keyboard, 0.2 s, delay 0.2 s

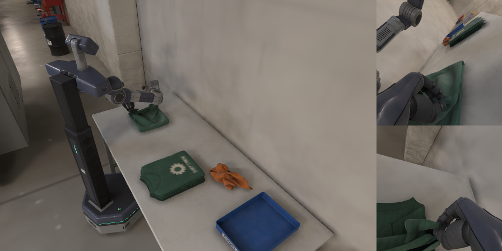R -288 1157 1927, -1 98 -18, 7 18 98, 0, tips 15 44 122, 17 58 125, 3 56 124, -12 52 121, -27 53 109. L -501 1157 1800, 33 92 -22, -76 39 52, 0, tips 16 -47 121, 20 -61 126, 4 -57 125, -13 -53 122, -28 -55 109. Base. Camera 1231, 0 59 81, 100 1 0

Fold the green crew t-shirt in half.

R> a5 f9 w7 k1 L> a3 f9 w7 k1 l1
